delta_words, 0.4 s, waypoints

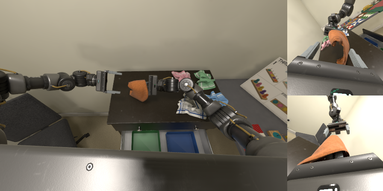R -44 498 397, -100 0 4, 3 -74 67, 4. L -139 488 399, 99 14 -4, -13 70 -70, 96. Base. Camera 1051, 0 84 54, 100 0 0

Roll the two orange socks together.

R right 0 tipaway 1 close 4 L right 22 down 3 near 1 tipaway 0 B500500500
